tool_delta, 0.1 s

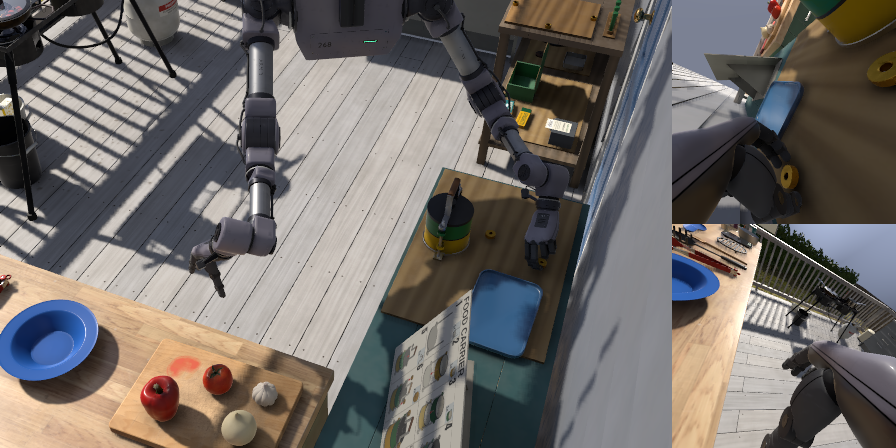R -302 1360 1155, -1 99 -13, -65 9 76, 96, tips 15 -12 123, 26 105 124, 5 106 125, -16 106 122, -40 102 103. L 562 1471 1326, 29 91 -29, 60 7 80, 39, tips 14 -20 124, 23 -74 125, 5 -74 125, -11 -40 66, -27 -38 59. Base. Camera 1500, 0 71 70, 100 -1 0

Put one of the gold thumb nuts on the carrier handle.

R500500500t500500500i500500500 L502499504500500500501t500500500i500500500m500500500r500500500l500500500 B500500500
